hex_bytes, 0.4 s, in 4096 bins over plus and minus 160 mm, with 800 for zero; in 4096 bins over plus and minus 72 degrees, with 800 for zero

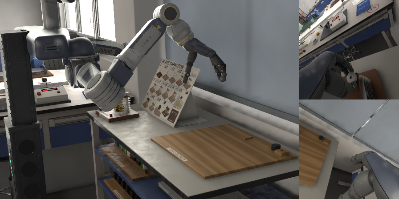R 157 292 1430, 0 100 0, 99 0 15, 96, tips 15 -12 123, 21 106 124, 4 106 125, -13 107 122, -28 104 102. L -194 513 2371, -1 100 -1, 66 0 -75, 21, tips 16 -29 124, 23 -66 125, 6 -65 125, -10 -40 64, -21 -39 58. Base. Camera 651, -1 24 97, 100 5 0

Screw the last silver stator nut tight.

7FE7FC7FF8008008000008008008008008008008008008008008008008008008008057F07FD806807C23F108017DC7F780780C80180081B7F48018017DD7FF7FF7E1800800800
